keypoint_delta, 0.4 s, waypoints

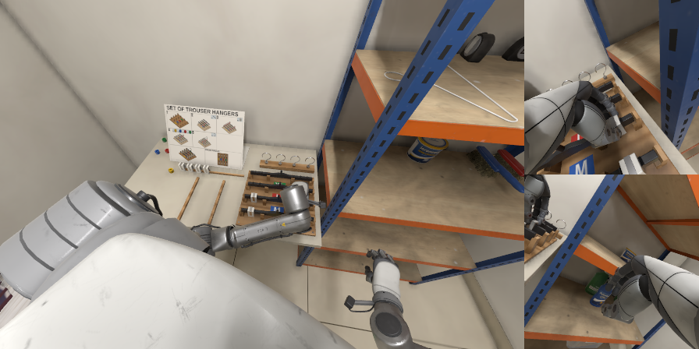R 370 672 151, 23 87 44, 41 -49 76, 26, tips 15 30 134, 25 71 135, 6 72 136, -11 72 131. L 177 672 395, 22 98 -1, -18 3 -98, 21, tips 15 -31 134, 26 -69 135, 7 -69 135, -11 -46 61. Base. Head 33 51. Camera 1594, 0 78 63, 100 0 0

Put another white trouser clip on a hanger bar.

R500500500499502496502498503t500500500 L499483499499500491502499510t499504500i500495500m500493500r500502504 B500500500
